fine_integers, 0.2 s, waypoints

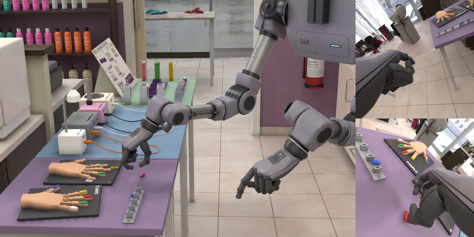R 613 -335 40, 1 1 -100, 96 -28 1, 11, tips 16 28 108, 22 63 109, 5 44 74, -11 39 66, -27 38 60. L 597 212 124, 5 -12 -99, -91 41 -9, 0, tips 27 -83 88, 26 -110 121, 5 -41 64, -11 -37 59, -27 -37 55. Base. Camera 1570 1048 739, -61 -73 -30, -76 64 -2
61318,-33496,4029,25134,18774,237,1077,1563,2765,10820,2238,6334,10918,500,4350,7437,-1125,3941,6572,-2707,3777,5962,59667,21154,12420,16818,-26196,1938,0,2681,-8327,8771,2646,-11016,12106,500,-4061,6355,-1122,-3748,5889,-2692,-3657,5484,0,0,0

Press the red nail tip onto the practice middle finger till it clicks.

60201,-33641,4029,27857,14200,77,1019,1559,2853,10821,2238,6234,10918,500,4270,7360,-1127,4060,6573,-2704,3754,6011,59668,21120,12416,16821,-26199,1948,0,2692,-8307,8763,2663,-11069,12125,500,-3999,6397,-1109,-3752,5880,-2666,-3664,5476,-8,-2,0
